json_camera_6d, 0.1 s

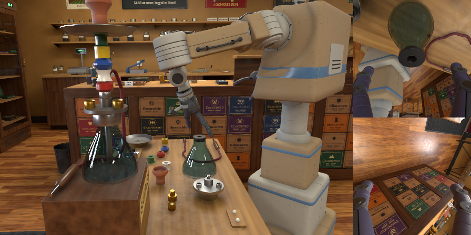R 412 -163 1618, -67 66 34, -74 -62 -26, 126, tips 0 -74 146, 0 74 147. L 89 47 1026, 36 84 42, -51 -20 83, 126, tips 0 75 146, 0 -74 147. Base. Camera 462, -1 -97 -22
{"right": {"position": [0.412, -0.163, 1.618], "rotation": [-0.039, 0.427, -0.904, -0.740, -0.620, -0.261], "gripper": 0.126, "thumb": [0.000, -0.074, 0.146], "index": [0.000, 0.074, 0.147]}, "left": {"position": [0.089, 0.047, 1.026], "rotation": [-0.780, 0.511, -0.361, -0.514, -0.195, 0.835], "gripper": 0.126, "thumb": [0.000, 0.075, 0.146], "index": [0.000, -0.074, 0.147]}, "base": [0.000, 0.000, 0.000]}

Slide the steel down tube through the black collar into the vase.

{"right": {"position": [0.412, -0.163, 1.617], "rotation": [-0.039, 0.426, -0.904, -0.740, -0.620, -0.261], "gripper": 0.126, "thumb": [0.000, -0.074, 0.146], "index": [0.000, 0.074, 0.147]}, "left": {"position": [0.079, 0.047, 1.022], "rotation": [-0.767, 0.499, -0.403, -0.544, -0.174, 0.821], "gripper": 0.117, "thumb": [0.000, 0.063, 0.146], "index": [0.000, -0.062, 0.147]}, "base": [0.000, 0.000, -0.001]}
